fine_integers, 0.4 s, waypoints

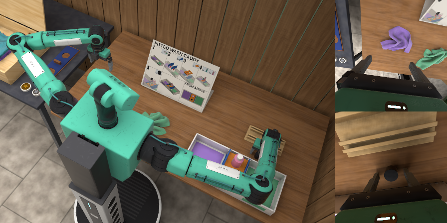R 483 -643 21, 0 1 -100, 0 -100 -1, 71. L 425 310 275, -1 0 -100, -1 -100 0, 110. Base. Camera -450 -455 1562, 51 21 -84, 46 -89 6
48270,-64301,2116,-31339,60,17,7101,42512,31028,27496,-31402,134,126,11000,0,0,0

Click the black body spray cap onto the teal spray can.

48236,-64329,1538,-31388,75,77,7101,42492,31107,27482,-31408,-6,14,11000,-87,-12,-1
